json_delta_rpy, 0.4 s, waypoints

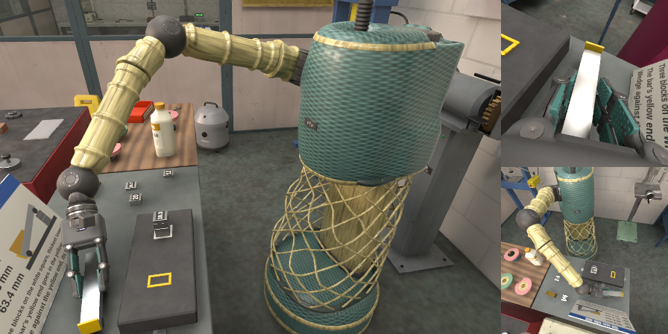R 915 175 40, 11 78 -62, 99 -14 0, 34. Camera 835 693 598, -43 -73 -53, -87 50 2

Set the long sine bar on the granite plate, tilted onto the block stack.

{"arm": {"position": {"x": -7.0, "y": 0.4, "z": 49.9}, "rotation": {"roll": -0.8, "pitch": 0.4, "yaw": -0.5}, "grip": 0.00}}
